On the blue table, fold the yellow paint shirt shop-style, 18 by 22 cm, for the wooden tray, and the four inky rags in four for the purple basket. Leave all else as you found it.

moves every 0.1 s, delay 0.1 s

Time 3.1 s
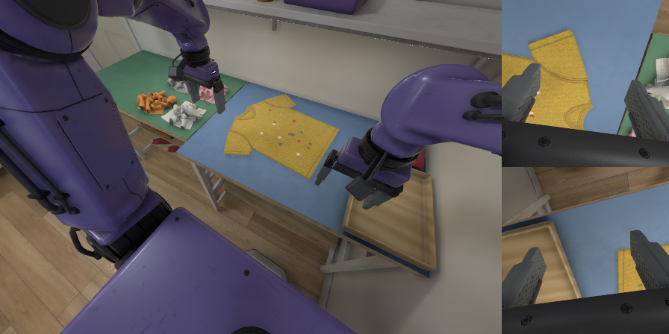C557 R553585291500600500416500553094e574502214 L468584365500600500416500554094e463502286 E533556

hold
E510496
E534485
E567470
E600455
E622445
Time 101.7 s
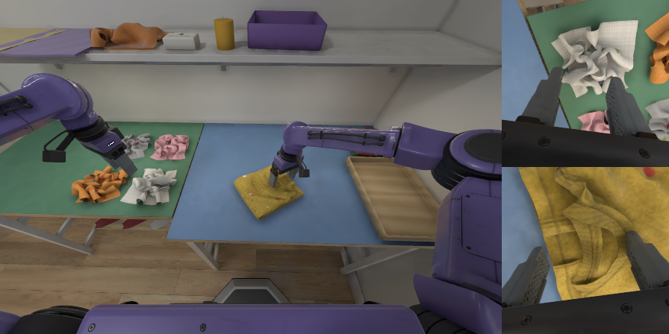C551 R532634345494600496414493450085e598553297 L409596328500600500409500542050e377544250 E500550

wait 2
R500501499
R499503499
R499505499
R498507499
R498508499e502506501
R498508499
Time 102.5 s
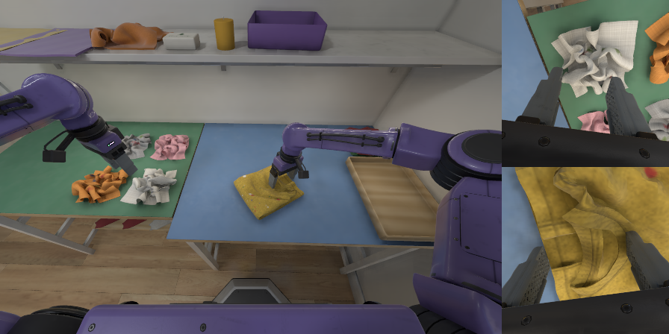C551 R532636344494600496414493450085e598554297 L409596328500600500409500542050e377544250 E500550

R499507499501500500500
R499505499
hold
hold
hold
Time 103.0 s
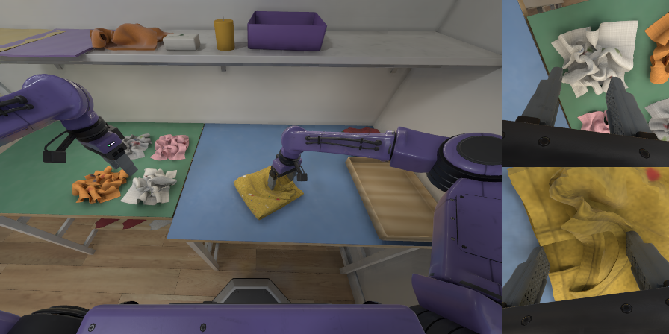C551 R532637344494600497414493450085e598555298 L409596328500600500409500542050e377544250 E500550

hold
L510503499501502499535e498506502
L521507497502504498500e496512504
L536512495503507496500e493520506
L546515493504509495500e493523508
L553517493505511494500e496517510
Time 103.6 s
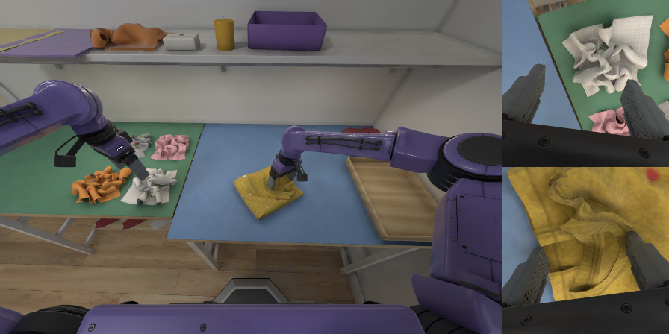C551 R532637344494600497414493450085e598555298 L421600326504600503413502549085e375549252 E500550

L556518493506512493500
L557517493506512492500
L558517494506512492500
L559517494506512492500
L559517495506512492500
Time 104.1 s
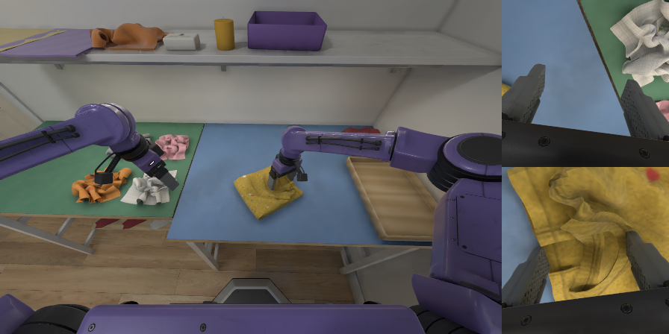C551 R532637344494600497414493450085e598555298 L444607324514598510422505563085e377549258 E500550

L559516496506512492500
L559516496506511492500
L560514498507510493500
L560513500507509493500
L561511503508508493500
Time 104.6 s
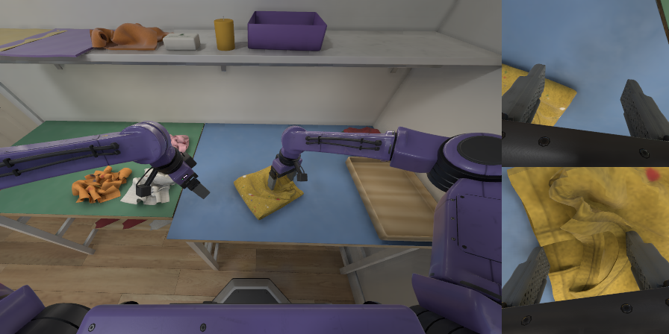C551 R532637344494600497414493450085e598555298 L465612323524596515432506573085e384543268 E500550

L561510505508508493500e529491533
L560509507508508493500e532493534
L560509509507508493500e533495534
L560509511507508492500e536497534
L560511513508508492500e538500533
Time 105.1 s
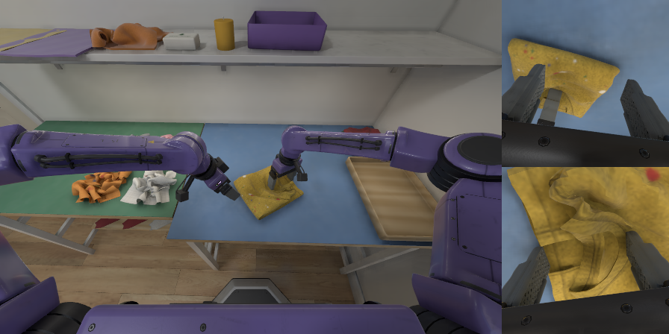C551 R532637344494600497414493450085e598555298 L489616326534592521440504580085e397540282 E500550

L558514514509508492500e539505532
L556518515509508492500e538510531
L549527516507507493500
L540535515505505495500
L528536513
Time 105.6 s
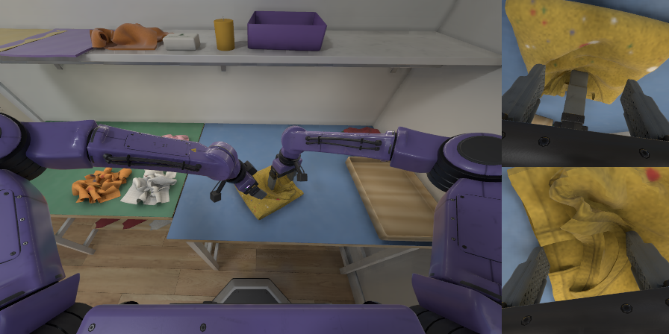C551 R531637344494600497414493450085e598555297 L510625332544586526449501586085e412543295 E500550

L517531510
L508520506
L503511504
L501504502
hold
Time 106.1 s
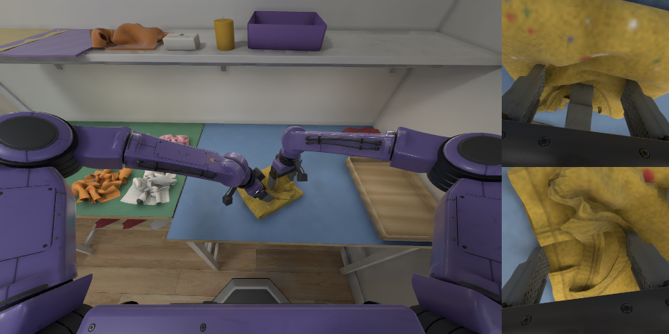C551 R532637344494600497414493450085e598555298 L514633334545585527450500586085e418547299 E500550

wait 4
L500501501
hold
hold
L498501500
L496502499
L494503497
L492503495
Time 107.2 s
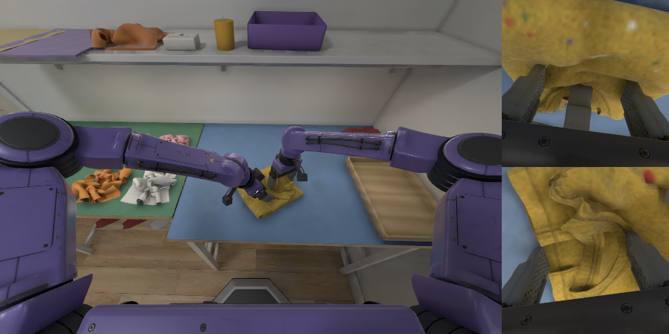C551 R531637344494600497414493450085e598555298 L513634334545585527449500586085e418547298 E500550

L491503495
L491502494
L490501494e488502496
L490501494
L490501494500500500500
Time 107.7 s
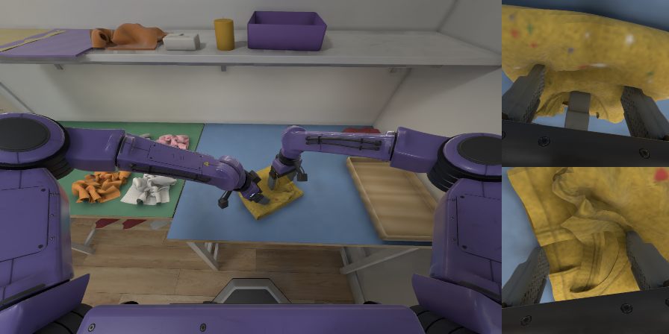C551 R531637344494600497414493450085e598555298 L510634331546585527449500586085e414547297 E500550

L490501494
L490500495
L490500495
L491500496
L493501496
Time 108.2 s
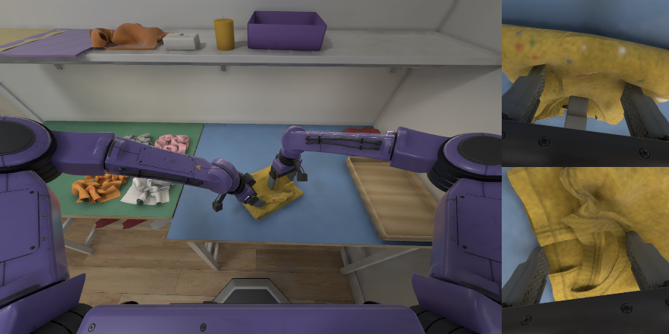C551 R531637344494600497414493450085e598555298 L506634329546585527449500586085e410547295 E500550

hold
hold
L499500500
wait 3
L497501499
L495501498
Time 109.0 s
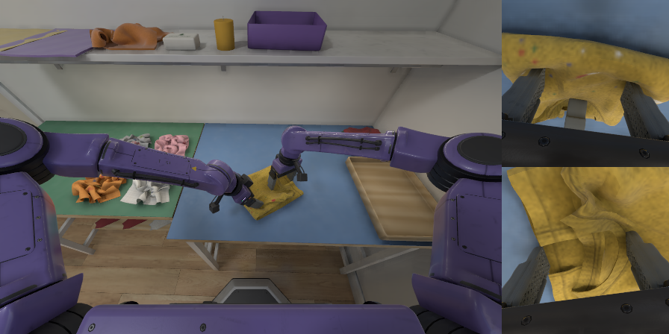C551 R531637344494600497414493450085e598555298 L505634329546585527449500586085e409547294 E500550

L491501495
L489501493
L487502492
L487502492
R501503500500499500497 L486501492
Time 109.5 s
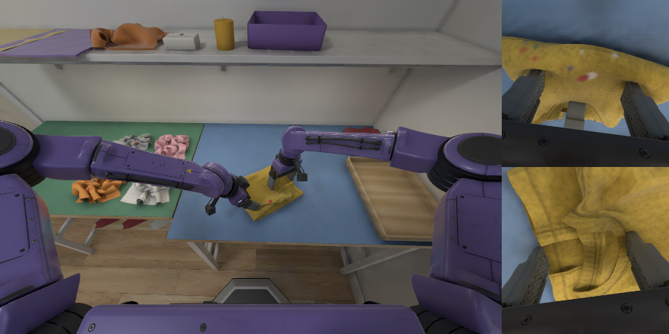C551 R531637344494600497414493450086e598555298 L501634326546585527449500586085e405546292 E500550

R501503500500499500509 L486501493
L486501492
R501503500500500499500 L486501492
L486501492500501500500
L487500493e485504490
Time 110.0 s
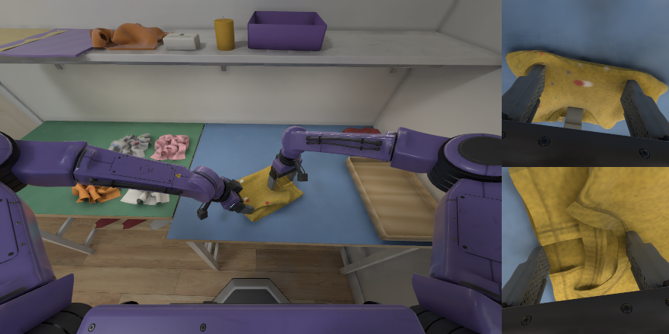C551 R531637344493600497414493450085e598555298 L495634323546585527449500586085e400547288 E500550

L489500494e486504491
L492500496
L495500497
hold
hold
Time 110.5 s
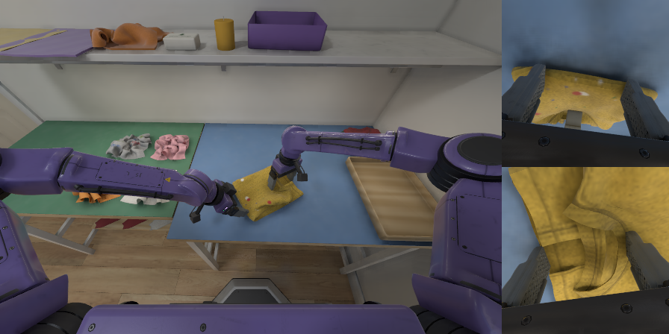C551 R531637344493600497414493450085e598555298 L492634321546584527450500587085e396548285 E500550

hold
hold
L495492496
L488482492499499501500
L476471491497497503500
L467465493495495505500e474490464
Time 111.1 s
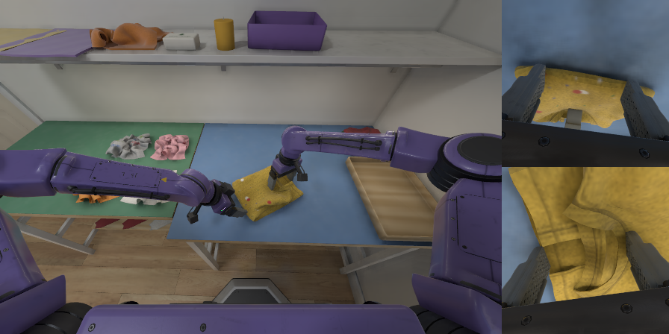C551 R531637344493600497414493450085e598555297 L489631319546585527450500586085e392545281 E500550

L458464497492492507500
L453466501489490509500
L449469503487488510500
L447471505486487511500
L444473506486486511500e489497475
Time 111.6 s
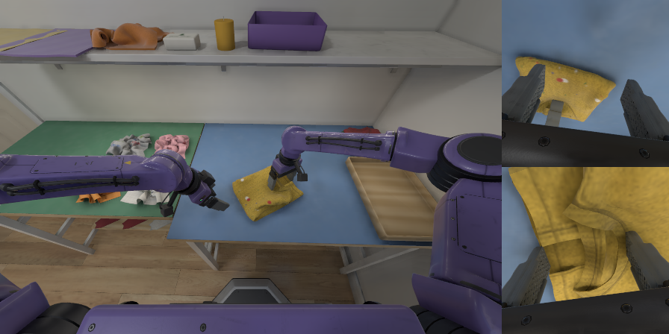C551 R531637344493600497414493450085e598555298 L472618319534592521439504579085e383543266 E500550

L442474507487486512500e490498478
L440475507488485511500
L438476508489484511500
L437477508490483511500e493500482
L436478508491483511500e492506485
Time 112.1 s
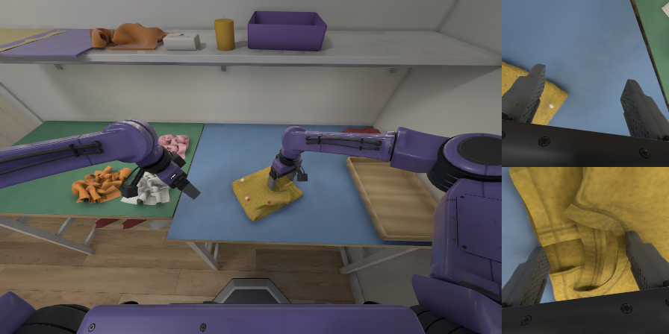C551 R531637344493600497414493450085e598555298 L448607321517598511423506564085e379543257 E500550

L435480508491483511500e491512490
L436482508492484510500e492513492
L445486507493487509500e495509495
L457490506494490507500
L473494504496493505500
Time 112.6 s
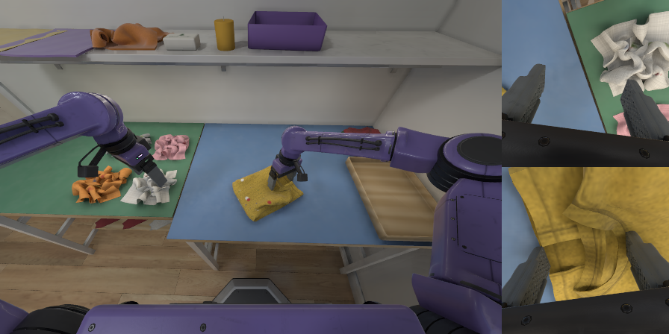C551 R532637344493600497414493450085e598555298 L424600324504600502411502546085e376548253 E500550

hold
hold
hold
hold
hold
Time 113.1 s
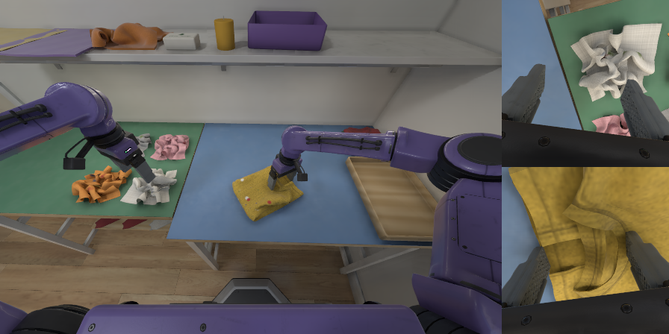C551 R531637344493600497414493450085e598555297 L419599325500600500409500541085e376547253 E500550

R501503500500500499490
R501504500500500499490
R501504500500500499490
R501505500500500500490
R501505500500500500490
R501505500500500499490
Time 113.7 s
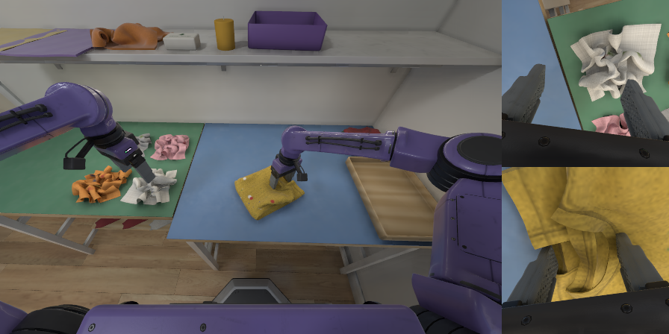C550 R531637344493600497414492450056e598556298 L419599325500600500409500541085e376547253 E500550

R502505501500500499490
R502505501500500499490
R502505501500500499490
R502505501500500499490
R502506501501500498490
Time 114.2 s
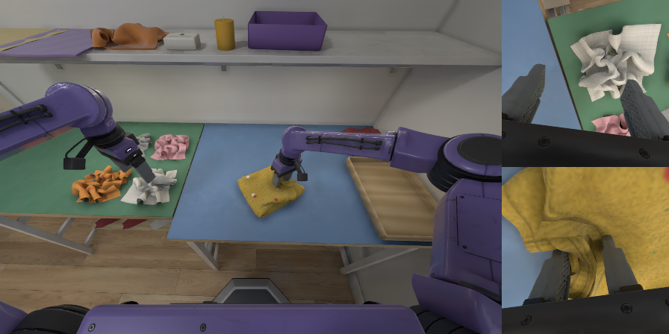C550 R531637344492600496414492450037e598556298 L419599325500600500409500541085e376547253 E500550

R502505500501500498490
R502506500500500498490
R502506501500500499490
R502505501500500499490
R502505500500500499490
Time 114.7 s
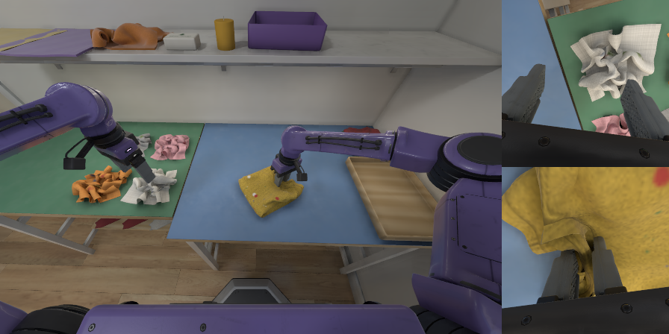C550 R531637344493600497414492450013e598555298 L419599325500600500409500541085e376547254 E500550

R502505500500500499493
R501505500500500499494
R501505500500500499495
R501505500500500500495
R501505500500500500495
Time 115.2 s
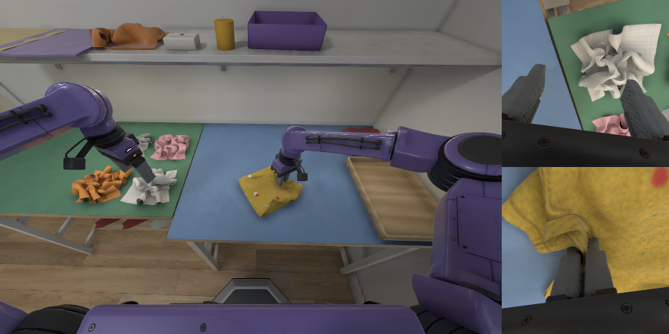C550 R531637344494600497414493450009e598555298 L419599325500600500409500541085e376547253 E500550

hold
hold
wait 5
R499498499499500500500
R496489497498500501500
R493477496497500502500
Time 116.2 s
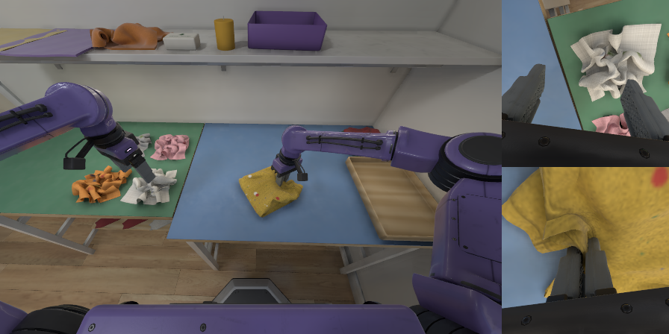C551 R531636344493600496414492450008e598554297 L419599325500600500409500541085e376547253 E500550

R490465495497500504500
R489458494497501504500e501485494
R489455493497502503500e500484494
R489456493497503502500
R489456494497504502500
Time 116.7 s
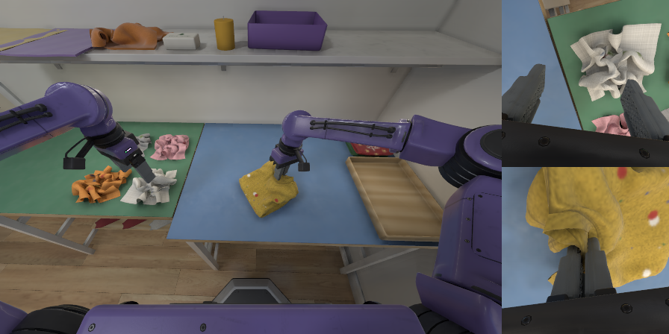C551 R527619341488599493413486452008e598548295 L419599325500600500409500541085e376547253 E500550

R490456494498505502500
R492456494498506502500
R496459496499510502500e500483491
R502464499499514502500e504486490
R510468502499517502500e508488487
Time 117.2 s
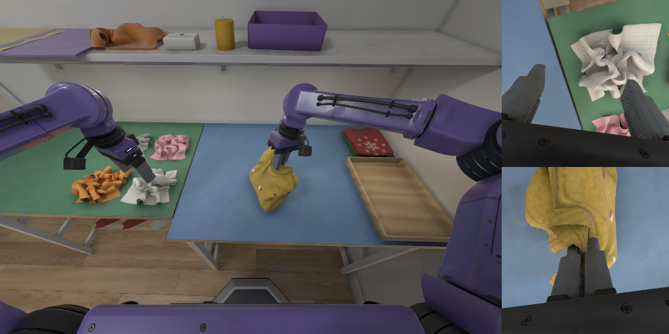C551 R525603339485599493408483464008e598541291 L419599325500600500409500541085e376547253 E500550

R517470504500519502500e512488484
R524473505500520501500e515490482
R529475505500520501500
R532478505500520501500
R534481506500520501500
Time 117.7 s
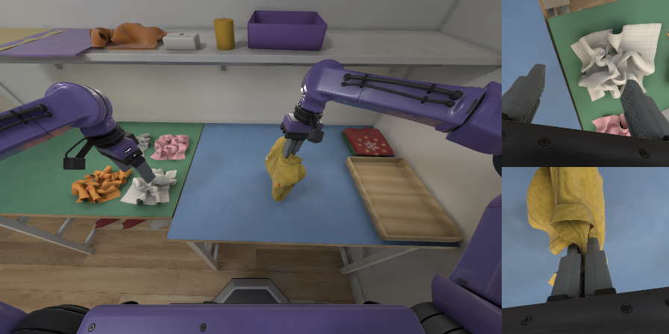C551 R535592342481598497402481490008e604537284 L419599325500600500409500541085e376547253 E500550

R534486506500520501500
R534490505500520502500
R533494505501520502500e521504482
R533495504502520502500e521506482
R533496504502520502500
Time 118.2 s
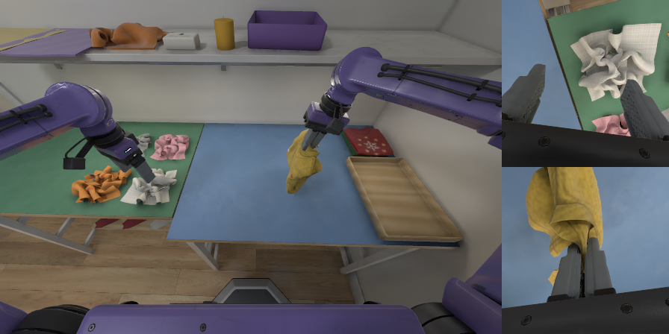C551 R547589344479598503403479514008e612537277 L419599325500600500409500541085e376547253 E500550

R534497504502520502500
R535497504502520502500
R536497505502520502500
R537497505502520502500
R537498504502520502500e517510482
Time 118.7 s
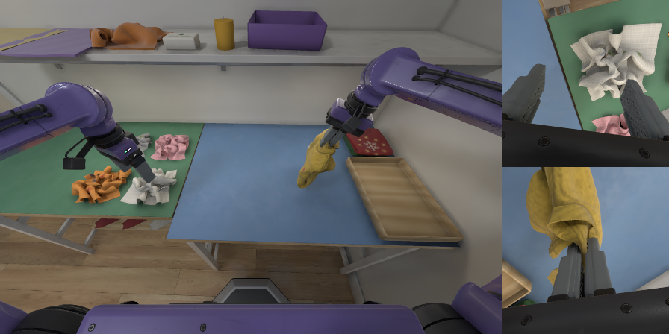C551 R561587345478597512412475540007e619539269 L419599325500600499409500541085e376547253 E500550

R538498504502520502500e517512482
R539498504502520502500
R540498504502520502500
R540499504502520502500
R540499504502520502500
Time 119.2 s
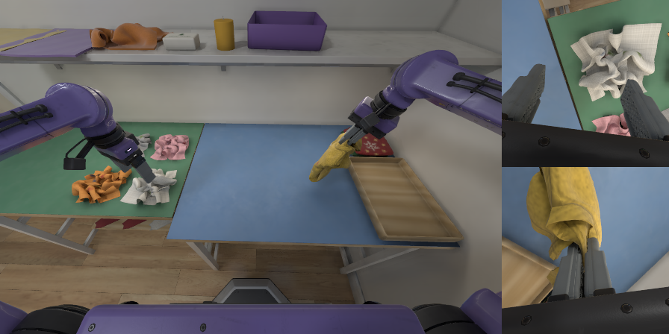C551 R577587347479596521427471561007e625544261 L419599325500600499409500541085e376547253 E500550

R541499505502520501500
R541499505502520501500
R541499505502520502500e510514488
R541499505502520502500e509515489
R541500506502520502500
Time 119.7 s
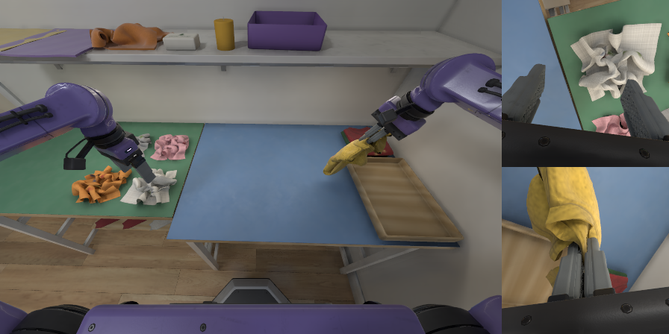C551 R595586350484594529449467579007e630549256 L419599325500600500409500541085e376547253 E500550

R542501506502520501500
R542502506502520501500
R543504506502520501500
R543505506503520501500
R544506507503520502500
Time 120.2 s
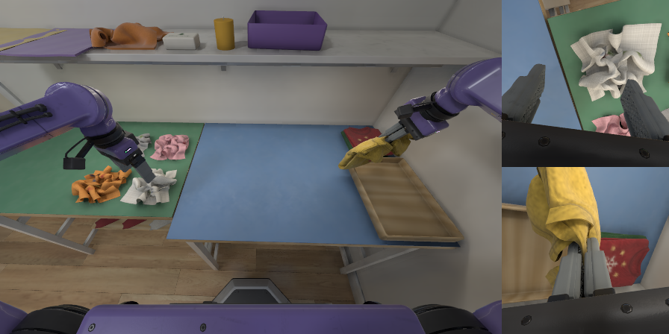C551 R612588352491593535473464589007e632553252 L419599325500600500409500541085e376547253 E500550

R544507507503520502500
R545508507502520502500
R543508507502520501500
R537507506502517501500
R529505505502513500500
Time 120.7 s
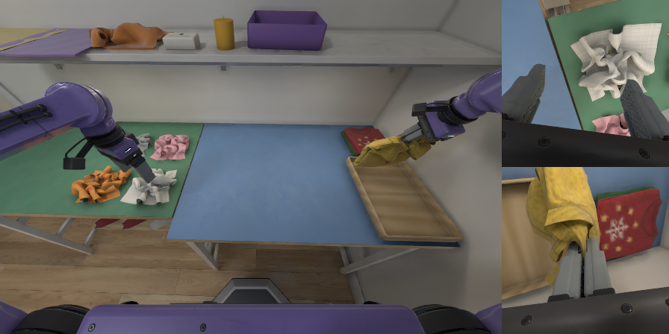C551 R627590355498592539496461592007e633555251 L419599325500600500409500541085e376547253 E500550

R518503503501508500500
hold
hold
hold
hold
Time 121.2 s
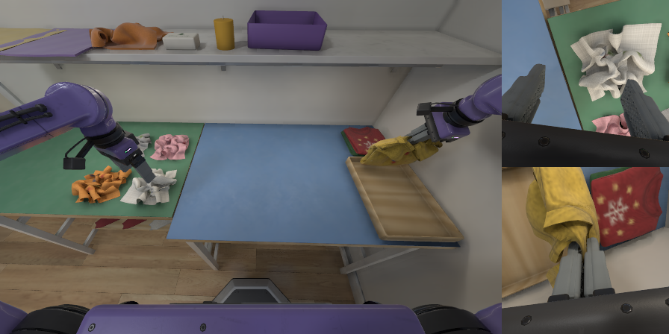C551 R632591356501592540503460592007e633556251 L419599325500600500409500541085e376547253 E500550

hold
hold
hold
hold
hold
hold
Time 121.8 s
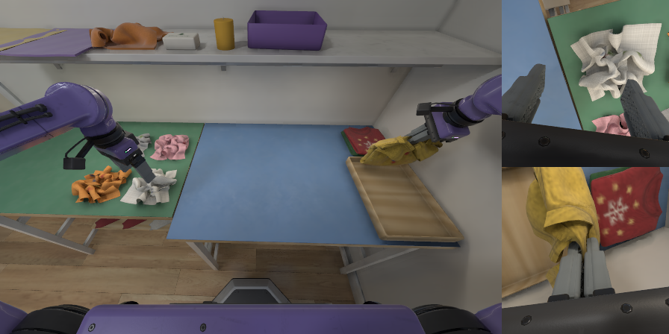C551 R632591356501592540502460592007e633556251 L419599325500600500409500541085e376547253 E500550

hold
hold
hold
hold
hold
hold
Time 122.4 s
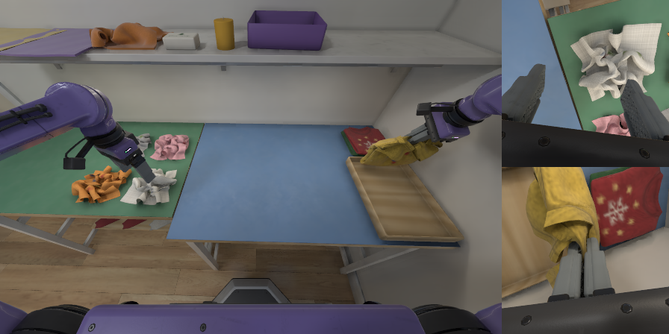C551 R632591356501592540502460592007e633556251 L419599325500600500409500541085e376547253 E500550

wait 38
R500504500e502507500
R500510500e502508499
R501518500501501500500
R501523500
R501526499
R501527498499501500500
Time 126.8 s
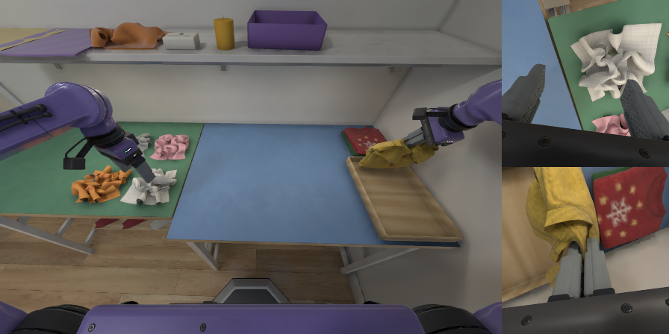C551 R632598356501591541503459591007e634559250 L419599325500600500409500541085e376547253 E500550

R501526494497500500500
R500525488495500500500
R499522482494500500500
R499519478494500500500
R499517476494500500500
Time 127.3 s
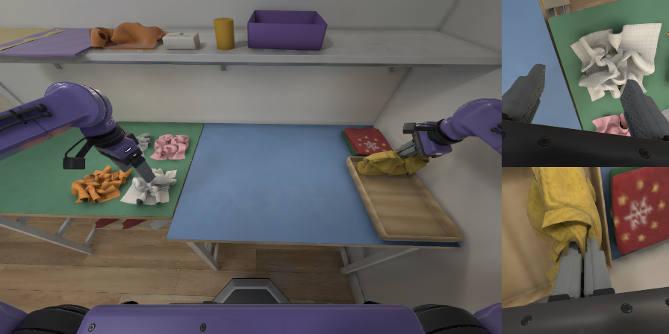C551 R632608351501594535503465594007e635564248 L419599325500600500409500541085e376547253 E500550

R498516475493500500500
R498515474493501500500
R499514474492501501500
R499514474490500501500
R499513475488500501500
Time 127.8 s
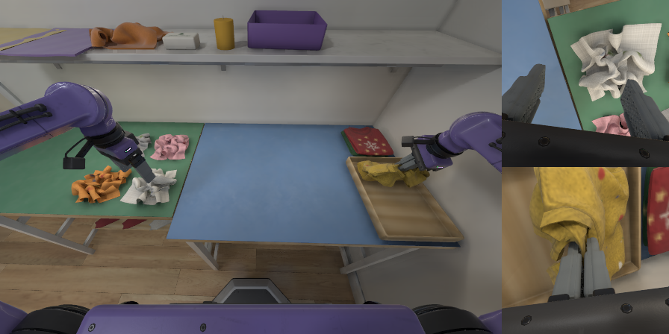C551 R632613342501596527503473596007e637572244 L419599325500600499409500541085e376547253 E500550

R499512475486500500500
R499511475485500500500
R499510476485500500500
R499510476485500501500
R499509476485500501500
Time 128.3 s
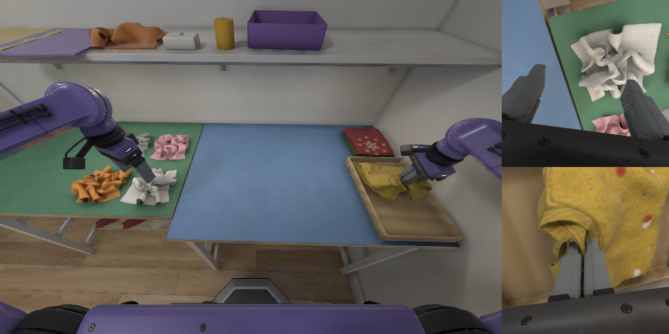C551 R632618332501600509503491600007e637572244 L419599325500600500409500541085e376547253 E500550

R499507477486500501500
R499505481488500500500
R499503485490500500500
R499502491
R500501495
